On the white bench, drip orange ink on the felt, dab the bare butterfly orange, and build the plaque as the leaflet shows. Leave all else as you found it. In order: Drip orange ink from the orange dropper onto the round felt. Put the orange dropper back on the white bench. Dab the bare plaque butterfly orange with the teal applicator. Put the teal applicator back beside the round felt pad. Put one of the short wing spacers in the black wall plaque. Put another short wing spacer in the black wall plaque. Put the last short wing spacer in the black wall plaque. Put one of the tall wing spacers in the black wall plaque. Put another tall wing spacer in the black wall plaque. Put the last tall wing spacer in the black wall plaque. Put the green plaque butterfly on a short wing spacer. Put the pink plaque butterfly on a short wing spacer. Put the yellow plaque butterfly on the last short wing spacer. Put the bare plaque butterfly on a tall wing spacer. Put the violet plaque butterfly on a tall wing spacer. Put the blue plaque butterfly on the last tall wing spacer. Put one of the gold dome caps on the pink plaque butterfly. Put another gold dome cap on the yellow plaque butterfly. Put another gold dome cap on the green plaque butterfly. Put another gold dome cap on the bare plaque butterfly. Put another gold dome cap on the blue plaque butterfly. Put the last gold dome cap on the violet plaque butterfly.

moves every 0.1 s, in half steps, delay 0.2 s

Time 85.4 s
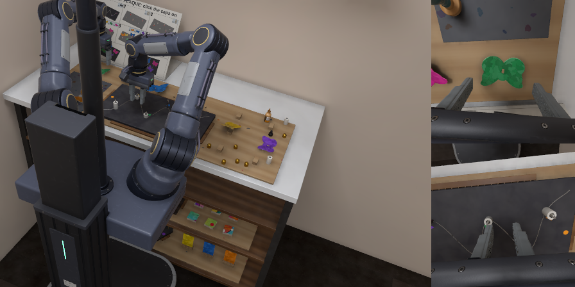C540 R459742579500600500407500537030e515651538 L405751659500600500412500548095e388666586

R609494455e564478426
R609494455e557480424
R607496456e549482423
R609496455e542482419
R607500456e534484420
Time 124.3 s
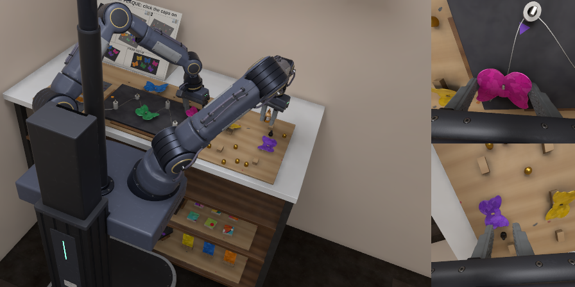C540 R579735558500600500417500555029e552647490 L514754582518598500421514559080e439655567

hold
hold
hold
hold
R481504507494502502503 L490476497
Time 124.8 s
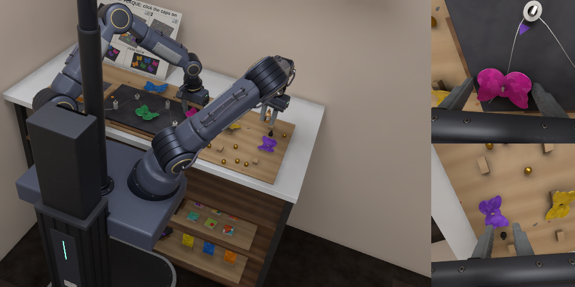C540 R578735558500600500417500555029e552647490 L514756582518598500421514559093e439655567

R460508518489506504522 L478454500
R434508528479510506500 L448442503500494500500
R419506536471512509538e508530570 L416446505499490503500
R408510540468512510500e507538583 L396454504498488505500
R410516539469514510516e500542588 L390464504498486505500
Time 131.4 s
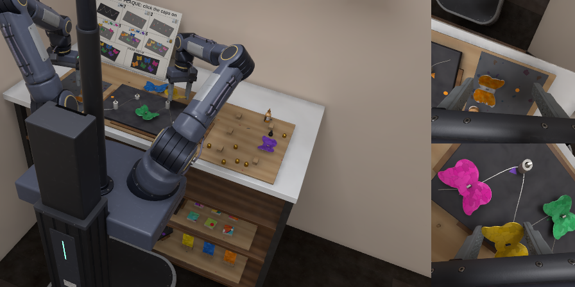C540 R492745594495599485415488449062e536666539 L388735587500600500401500510093e375629526

R397510544517426500500
R407518538514438499500e435534542
R424524532510454498500
R457526517506478500500
R485524506503492501500
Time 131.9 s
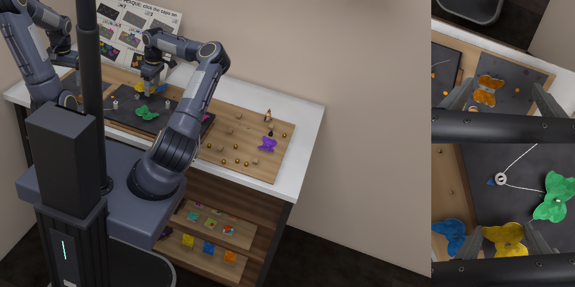C540 R465747606500600498466498406062e519673552 L388735587500600500401500510093e375630526

R499516498
hold
hold
hold
hold
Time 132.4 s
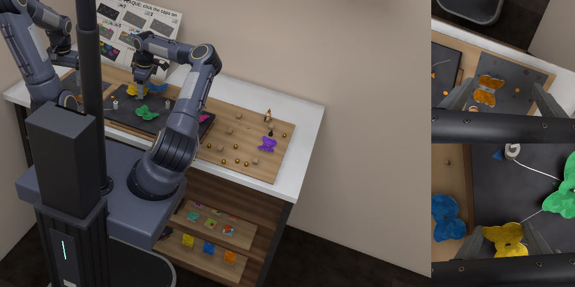C540 R459753608500600500476500403062e514677555 L388735587500600500401500510093e375630526

hold
R503496497
hold
R503498497
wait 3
R501504497
R501508497
R501508497
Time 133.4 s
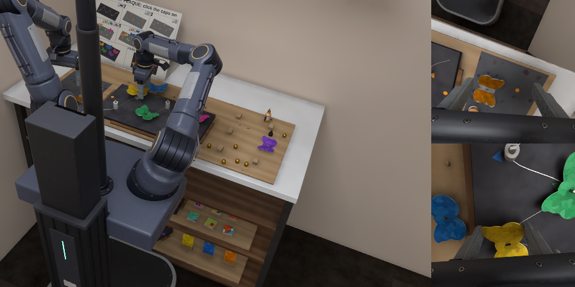C540 R460752608500600500476500403062e515677554 L388735587500600500401500510093e375630526

R502506499499500498500
R502506499
R501506497
R501504497
R502506499
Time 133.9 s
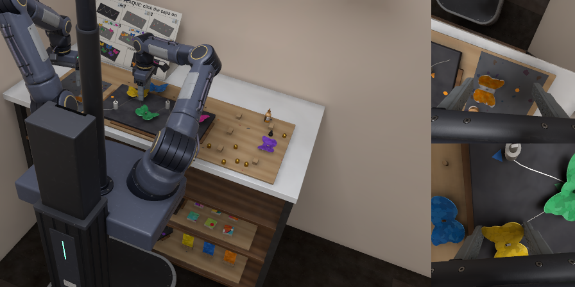C540 R460755608501600499476500403062e514678555 L388735587500600500401500510093e375630526

R502506499
R502506499500500500513
R502506499
hold
hold
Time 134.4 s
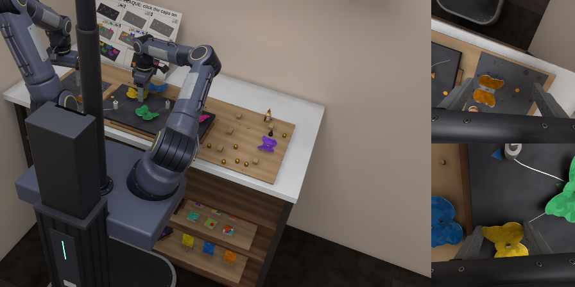C540 R460756608501600499476499403062e514679555 L388735587500600500401500510093e375630526

hold
hold
hold
hold
R510480492 L506508504500486500500
R523464487 L511516513500472500500
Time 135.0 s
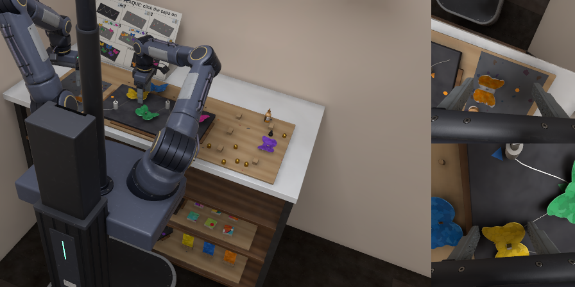C540 R460757608501600499476499403075e514679556 L388735587500600500401500510093e375630526

R553460475 L518518523500452500500
R581466464500502500500e573470461 L520514529500434500503
R597472456500504500500e584470450 L523512532501424502500
R600478455500504500504e581472443 L521512533503422501504
R604484453500504500500 L522514534502420499500
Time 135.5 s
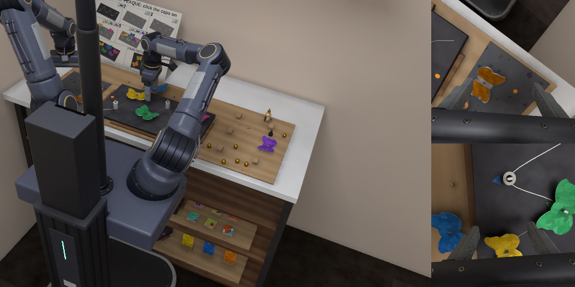C540 R467751605501600500476500403075e524673550 L391738591500600500401500484093e376630533

R602486454500504500505 L521516533502422499500
R600490455 L521522533500426500500
R602492454498502501507e561484431 L520528529500430500500
R602494454498502501500e557488431 L515532522502452499500
R602494454500504500500e550486429 L510534513502476499500
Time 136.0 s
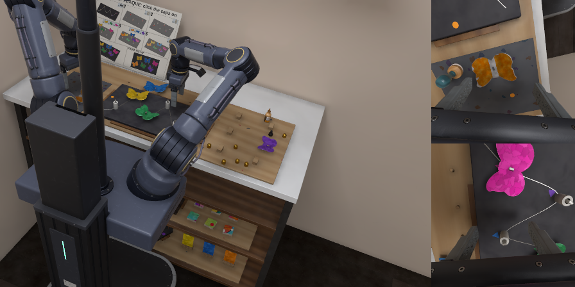C540 R497746593501600500472501404080e543665533 L397743602500600500441500419097e381633545

R603494451e545486427 L504522505502490499500
R600496455500504500504
R604498453
R602498454500504500500
R600500455
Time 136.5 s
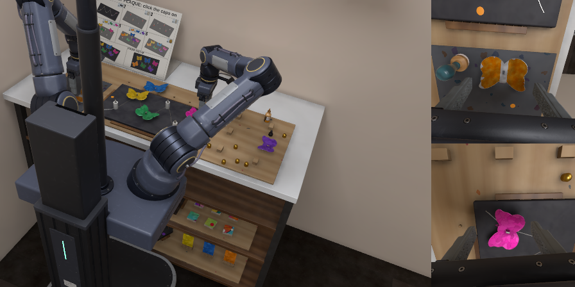C540 R524745581500600500470500405086e556661514 L399750605500600500462500407097e385635552

R600502455500502500503e522500440
R604502453499504498500e521506443
R602504454
R602506454500504500500
R602508454
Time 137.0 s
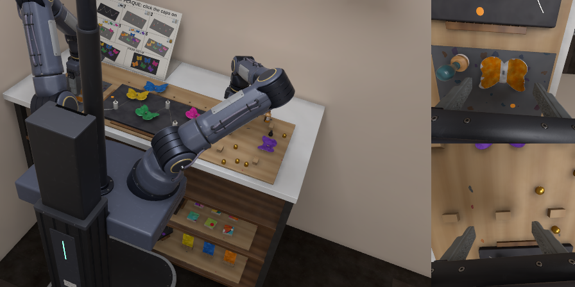C540 R551745570500600500467500406089e562660497 L399750605500600500462500408097e385635552

R600512455500504500500
R594514459
R573518467e518522480
R549520477
R523514487
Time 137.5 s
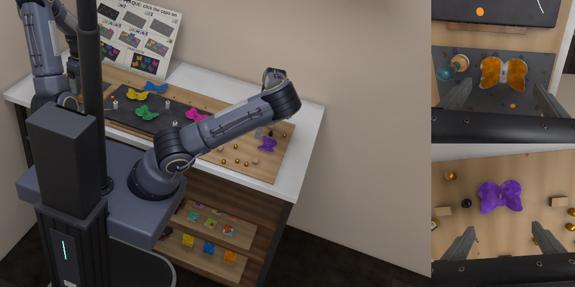C540 R578748559499600500464500407089e565662486 L399750605500600500462500408097e385635552

hold
hold
hold
hold
hold
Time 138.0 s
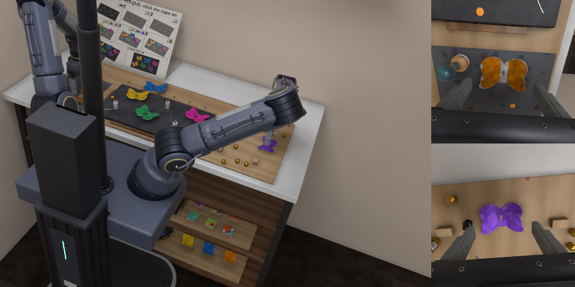C540 R585751556500600500464500407089e568665484 L399750605500600500462500408097e385635552

R498498501 L497500499
R496498501
R496498500
hold
hold
hold
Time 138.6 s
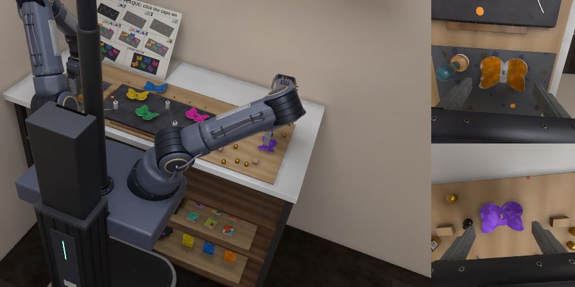C540 R584751556500600500464500407089e567664484 L399750605500600500462500408097e385635552

L497514499
L499530498
L499542498
L499542498500498500500e504520533
L497536499
L499522498
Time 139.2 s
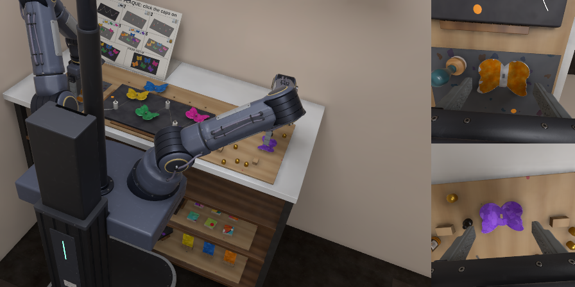C540 R584751556500600500464500407089e567664484 L399755605500600500462500408097e386637556

L499510498
L499504498
hold
L497498499500500500488
hold
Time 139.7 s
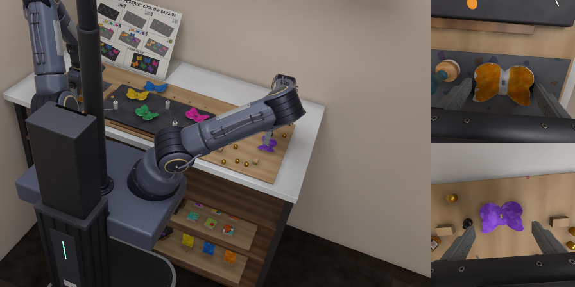C540 R584751556500600500464500407089e567664484 L399761605500600500463500407097e386639560

L499500498
hold
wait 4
L501474497
L510450494500506500500
L536434482500530500500
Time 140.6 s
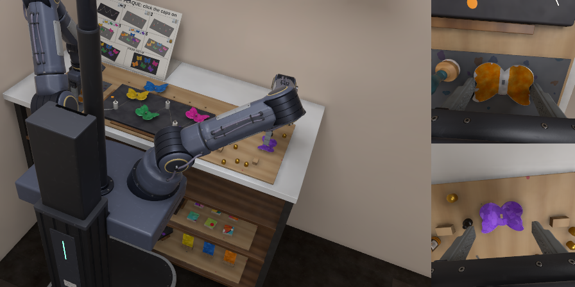C540 R584751556500600500464500407089e567664484 L399761605500600500463500407087e386639560

L564438467500556500500
L580454458500572500500
L586474456500578500500
L590488454500582500500
L588494455500580500500
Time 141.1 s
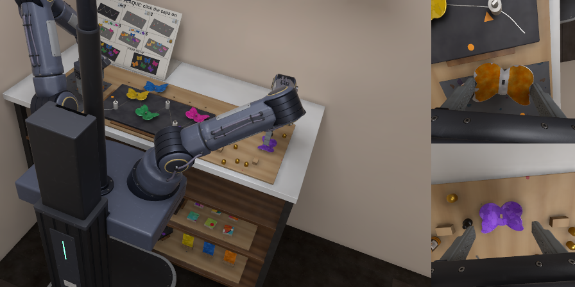C540 R584751556500600500464500407089e567664484 L411747600500600501433500426087e385634550

L578494459500568500500
L561496468500548500500
L533504481499526498500
L512512491499510498500
hold
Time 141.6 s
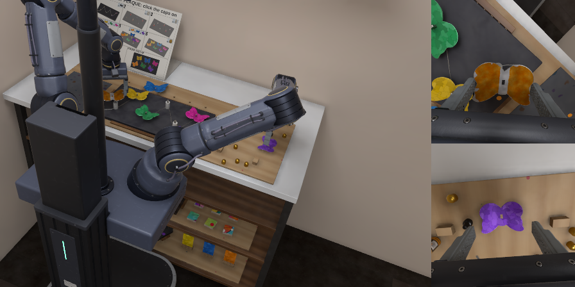C540 R584751556500600500464500407089e567664484 L432745589499600501402500480087e390633550

hold
hold
L497500499
L497504499
L497508499
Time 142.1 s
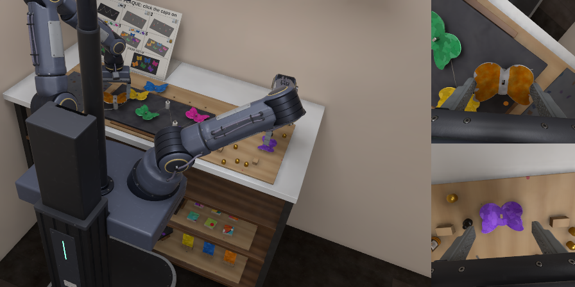C540 R584751556500600500464500407089e567664484 L434747589500600501401500485087e391634552

L497508499
L497506499
L497506499
L497506499
L497506499
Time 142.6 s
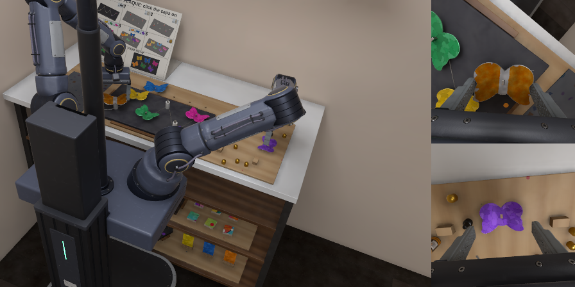C540 R584751556500600500464500407089e567664484 L434749589500600501401500484087e392634553

L497506499500500500513
L497506499
hold
hold
hold
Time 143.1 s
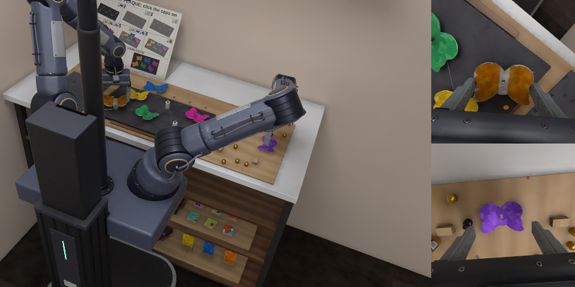C540 R584751556500600500464500407089e567664484 L434751589500600501401500484090e392635554

hold
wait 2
R500512500500502500497 L504484505
R501526502 L512472515500502500500
R501538504 L530470540497508499500
R501540502 L546474564497514499503
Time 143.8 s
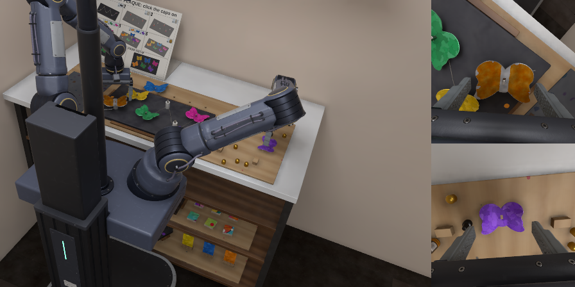C540 R584753556500600500463500407089e568665485 L435749589500600501401500484100e392634554

R500532500 L556482577497516497500
R499520498500500500491 L561490579497518497504
R497510499 L562494583499520496500e540546564
R497504499 L562498583499518496500e539550562
L563502585499518496500e545558562
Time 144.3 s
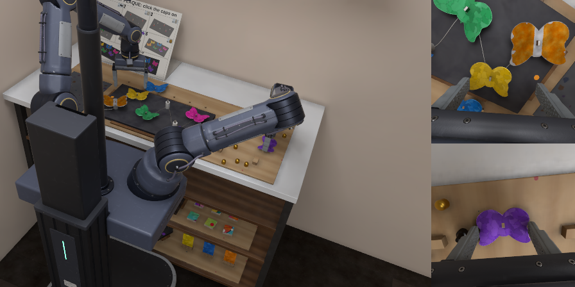C540 R585761557500600500463500407077e570669487 L448744607502600498400502498104e399640563

L564506582499518496500e551562560
L561512579499518496500
L557518574500516496500
L541524557501512497500
L525524537
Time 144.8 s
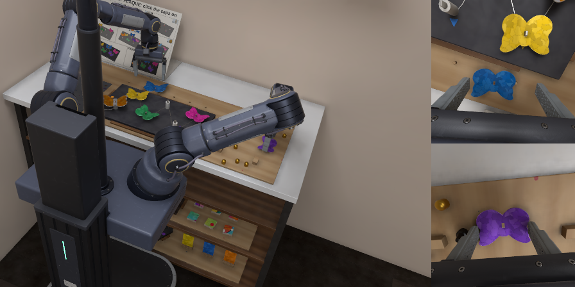C540 R585761557500600500463500407077e570669487 L465746630504600495401505514104e411655579

L510514515
hold
hold
hold
R497498499
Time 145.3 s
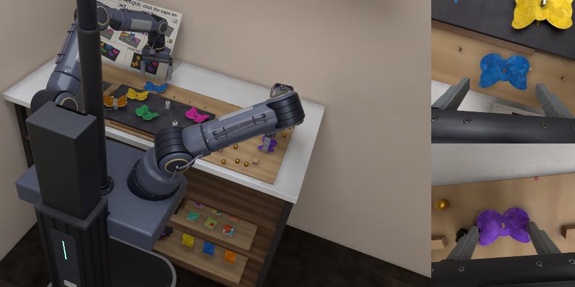C540 R585761557500600500463500407077e570669487 L470750636504600495402505518104e418664584

hold
hold
L497498499
R497498499500500500509
hold
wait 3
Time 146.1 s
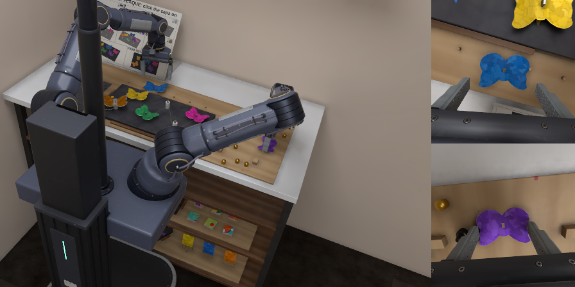C540 R585760557500600500463500407077e570669487 L470750637504600495402505518104e417664584

R499484498
R499464498
R497452499
R497452497
R497466499
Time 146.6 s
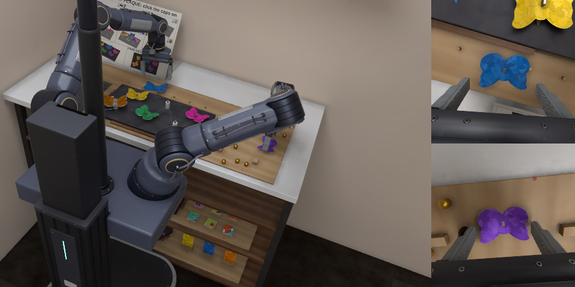C540 R585757557500600500463500407086e569667486 L470750636504600495402505518104e417664584

hold
hold
hold
R499514498
R499528498499502498500
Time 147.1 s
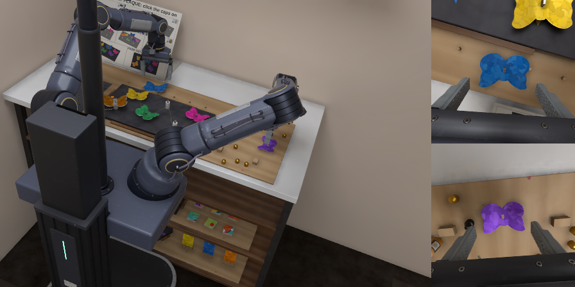C540 R585751557499600500463500407086e567664485 L470750636504600495402505518104e417664584

R497540499
R497540499
R497534499
R497522499
R497510499
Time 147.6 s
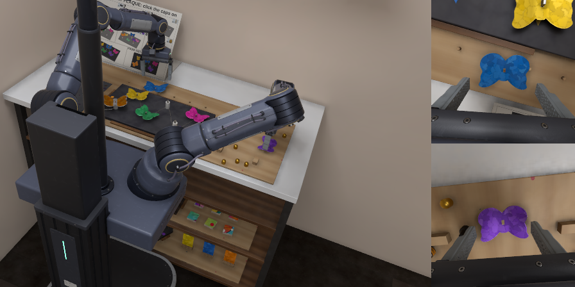C540 R585758557500600499463500407086e569667487 L470750637504600495402505518104e417664584

hold
hold
R497498499502500499491
hold
hold
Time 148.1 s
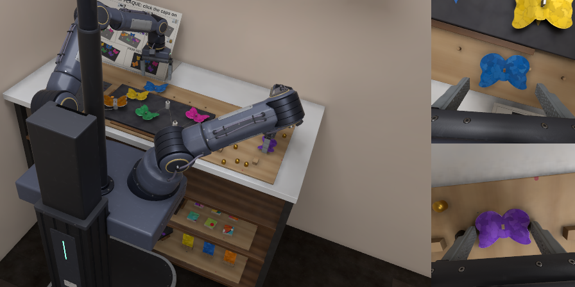C540 R585762557500600500463500407086e570669488 L470750636504600495402505518104e417664584

hold
hold
hold
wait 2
R493474498e499496496
R481452501500504500500
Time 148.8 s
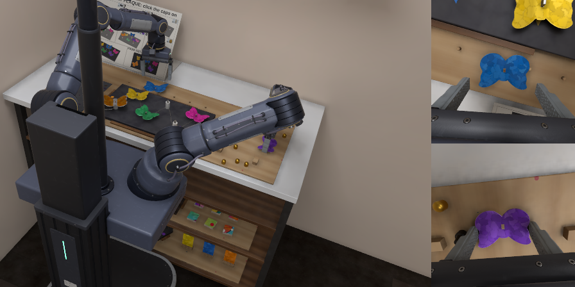C540 R585762557500600500463500407080e570669487 L470750636504600495402505518104e417664584

R449440502500528500500
R419442508500552500500
R399452509498570501500
R390464510498578501500
R385474513500582500500e461458522
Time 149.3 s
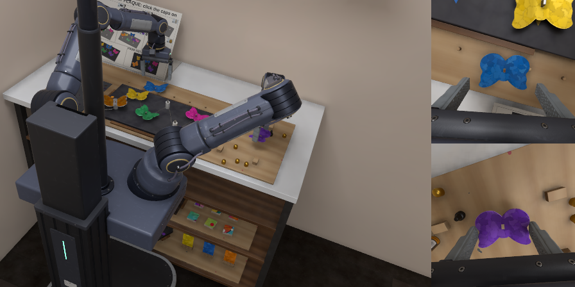C540 R573750558501600500441501419080e565660486 L470750636504600495402505518104e417664584

R386480510500582500500e464466525
R388484509500582500500e466470528
R386486510500582500500
R388490511501582502500
R390494510501582502500
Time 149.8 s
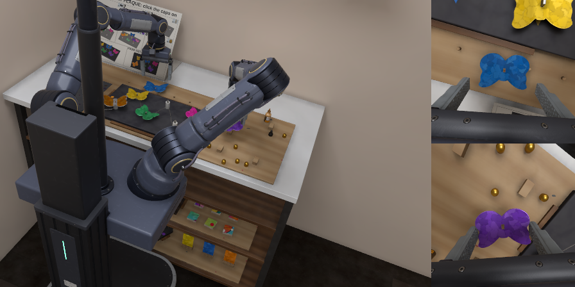C540 R544744561501600500402501481080e554649492 L470750637504600495402505518104e417664584

R388496511500582500500
R387498512500582500500
R387500512500582500500e465496554
R390502510501578502500e465498554
R400504509501566502500e465500552
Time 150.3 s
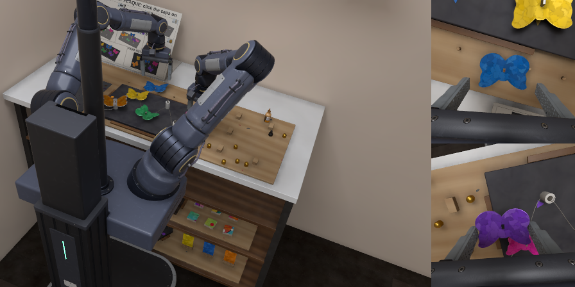C540 R515743564501600500414501552080e544643502 L469750637504600495402505518104e417664584

R419508508500550500500
R452516504500528500500
R480520499
R495514498
hold
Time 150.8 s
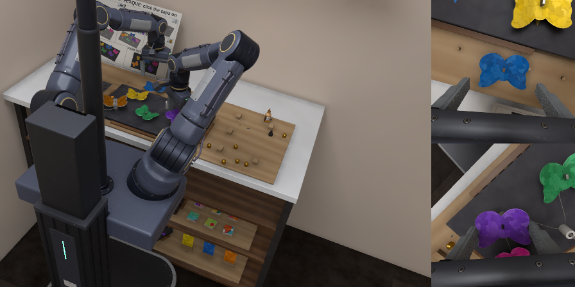C540 R495746566501600499445501584080e535643515 L469750637505600495402505518104e417664584

hold
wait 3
R501498497
hold
hold
R499500498
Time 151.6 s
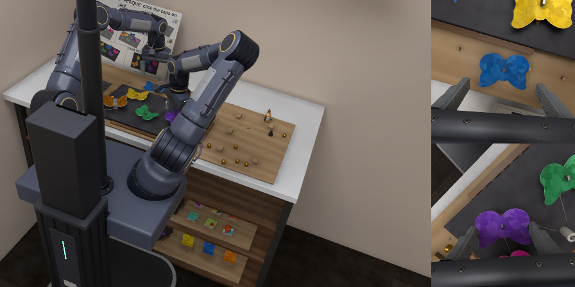C540 R494747566500600499445501584080e535644516 L469750637505600495402505518104e417664584

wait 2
R499502498
R499506498501500502500
R499508498
R499506498
R499504498
R499504498
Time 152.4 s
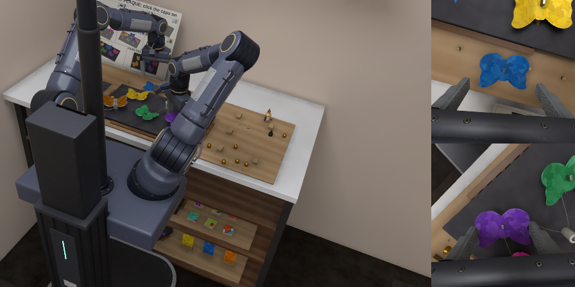C540 R495749566500600500445500584080e535644516 L469750637505600495402505518104e417664584

R499506498
R499506498500500500513
R499504498
R499502498
hold
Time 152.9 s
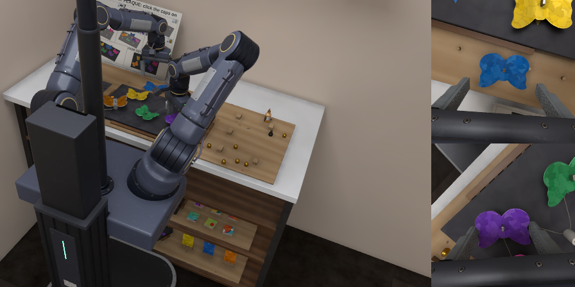C540 R495751566500600500445500583080e535645517 L469750637505600495402505518104e417664584

hold
hold
hold
hold
hold
